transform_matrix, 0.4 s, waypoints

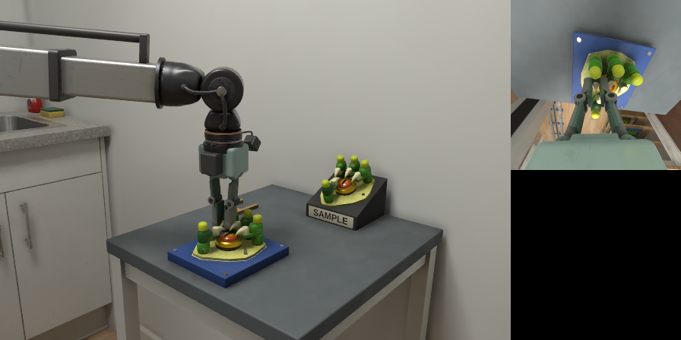R 539 -529 66, 1 0 -100, 22 -98 0, 12. Base. Camera 0 -1083 366, 72 64 -27, 67 -74 1
matrix: 0.976 0.217 0.006 0.539 0.217 -0.976 0.002 -0.529 0.006 -0.001 -1.000 0.066; gripper: 0.012
base: 0.000 0.000 0.000

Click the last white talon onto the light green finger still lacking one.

matrix: 0.976 0.216 -0.005 0.539 0.216 -0.976 0.006 -0.529 -0.003 -0.007 -1.000 0.062; gripper: 0.000
